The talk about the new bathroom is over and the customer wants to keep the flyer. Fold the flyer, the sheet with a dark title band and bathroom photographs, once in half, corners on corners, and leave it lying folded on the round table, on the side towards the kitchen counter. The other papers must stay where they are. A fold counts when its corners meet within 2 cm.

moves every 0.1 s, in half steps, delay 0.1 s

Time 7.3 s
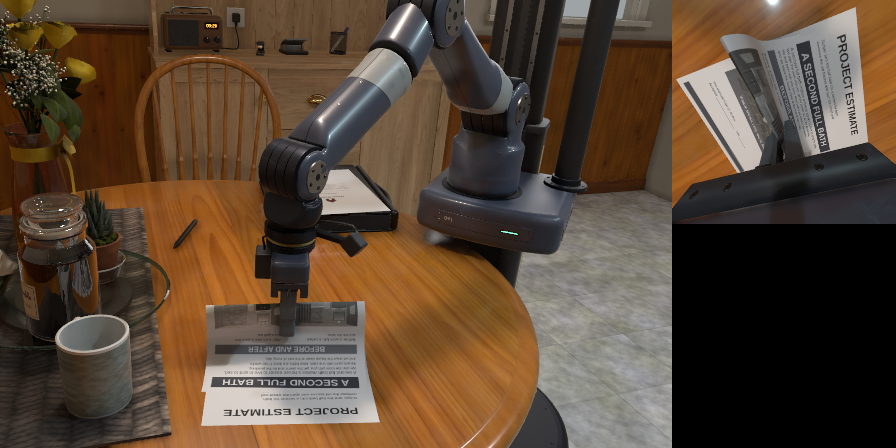C523 R490619430500600500506500400003e533516487

R502452501500500500495
R501426503501502498500
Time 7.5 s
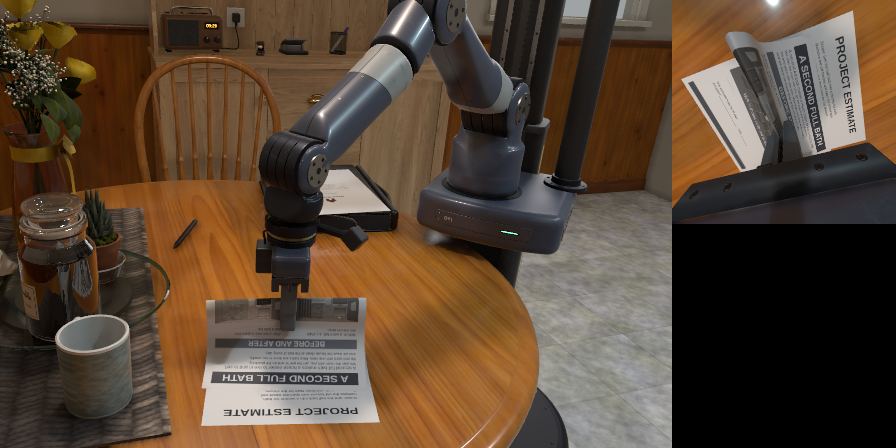C523 R490614430500600500506500400002e534514489

R511420521508512495500
R523432541515524489500
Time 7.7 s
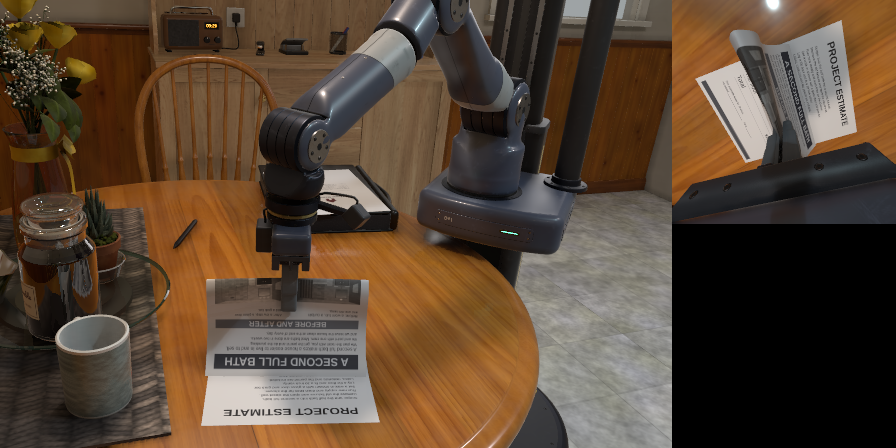C523 R491607430501600501504501400002e535511490

R534450558519528488500
R538462568520530486500
